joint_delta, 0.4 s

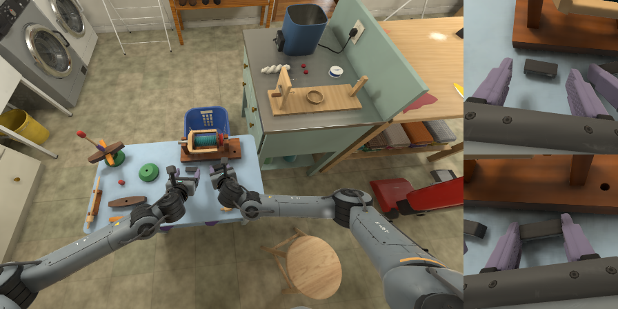R joints 35 26 -85 100 31 -66 -128, 512 -24 845, 76 8 -64, 10 -99 0, 53. L joints 46 46 -90 114 4 -58 -104, 502 103 877, 74 -19 -65, -25 -97 -1, 72. Torso joints 694. Base. Camera 220 -14 1566, 42 -10 -90, -22 -97 0

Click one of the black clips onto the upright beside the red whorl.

R464560604604372493497490 L500500500500501500500500 B500500500
